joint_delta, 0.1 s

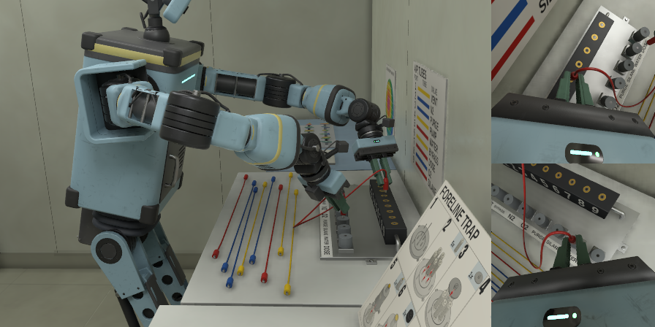R joints 107 56 -114 109 75 -33 17, 521 -215 99, 44 42 -80, 69 -73 0, 12. L joints 92 8 -88 49 103 -51 -39, 645 -29 104, 21 -57 -80, -94 -33 -1, 12. Torso joints 493. Base. Camera 461 -1526 570, -12 96 -26, 99 11 -5

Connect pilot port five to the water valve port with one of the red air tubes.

R485495499488492512498488 L489497498495491511494488 B500500500
